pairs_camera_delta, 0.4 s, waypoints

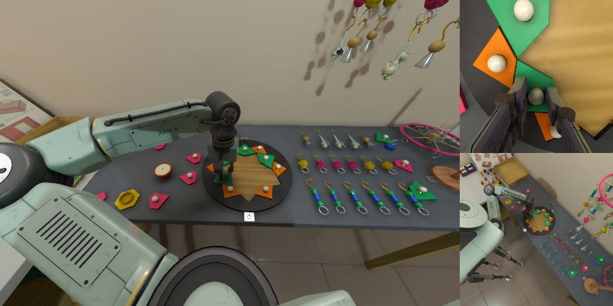R -19 73 536, 0 71 70, 99 11 -11, 23. Base. Head -13 45. Camera 462, 0 -71 -70

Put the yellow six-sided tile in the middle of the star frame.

position x=+0 y=-4 z=-4 grip=+2 | base forward=+0 left=+0 turn_left=+0.0
